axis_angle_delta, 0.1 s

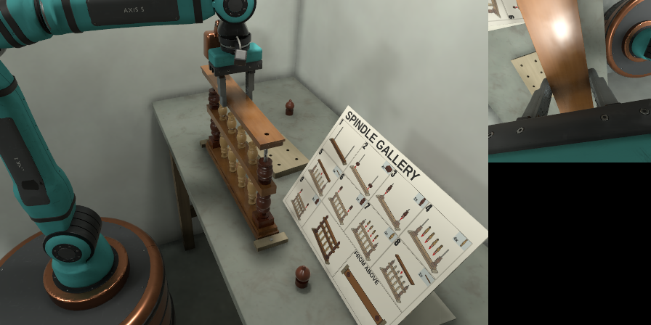R 548 -59 276, 0 -2 -100, -98 -19 0, 54. Camera 413 -864 718, 15 78 -61, 98 -19 0

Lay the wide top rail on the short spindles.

position: 0.0 0.0 -0.2; gripper: 4.4
